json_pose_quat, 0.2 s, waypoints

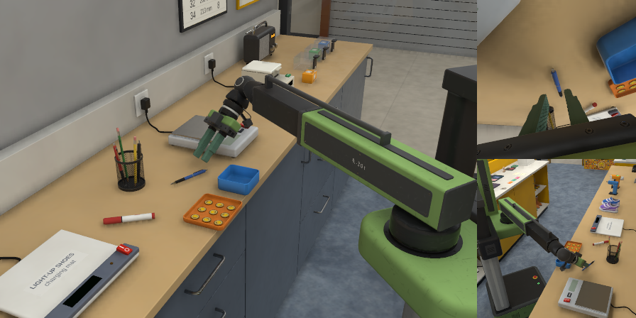R 340 -666 59, 67 25 -70, -35 94 0, 30. Camera 748 723 785, -32 -83 -46, -93 36 0
{"arm": {"position": [0.340, -0.666, 0.059], "rotation": [0.381, -0.164, 0.908, 0.069], "gripper": 0.030}}

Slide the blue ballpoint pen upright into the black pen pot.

{"arm": {"position": [0.344, -0.662, 0.047], "rotation": [0.351, -0.166, 0.919, 0.063]}}
